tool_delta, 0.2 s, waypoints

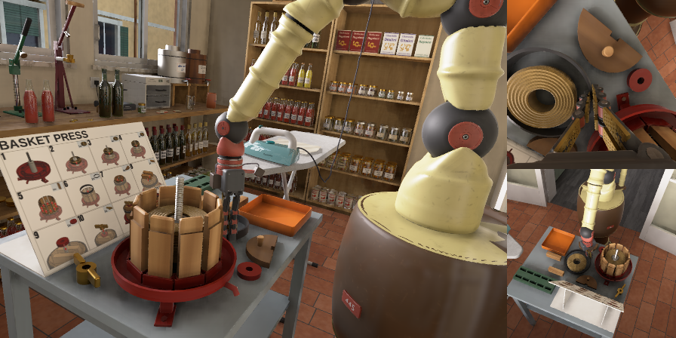R -25 418 785, 5 99 -10, 39 -11 -91, 4. Base. Camera 460, 3 29 96, 99 -11 0

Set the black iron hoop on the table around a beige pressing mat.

R501501515510500500496 B500500500
